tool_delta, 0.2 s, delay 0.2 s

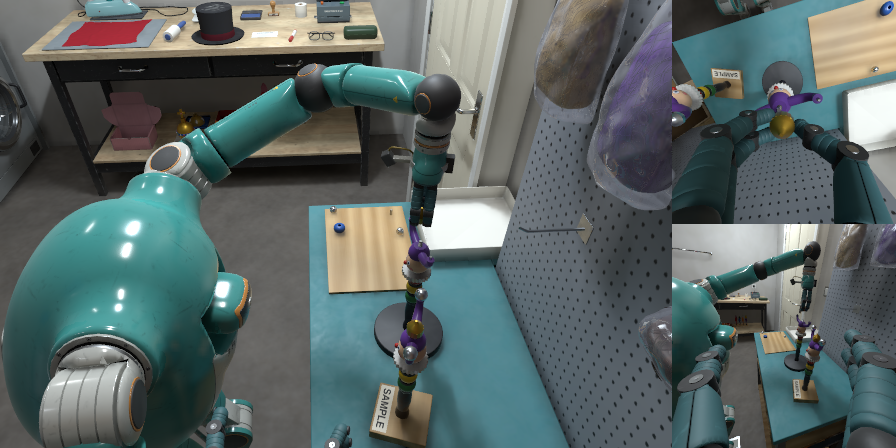R -71 523 254, 26 7 96, 96 -13 -25, 126, tips 0 -75 146, 12 74 147, -12 74 147. L 157 575 696, 0 100 -1, 24 1 97, 18, tips 0 18 145, 12 -18 147, -12 -16 146. Base. Camera 934, -1 65 76, 100 1 0

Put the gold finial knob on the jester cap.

R500500500 L495492512500500502485t500489497i500511497m500507498 B500500500
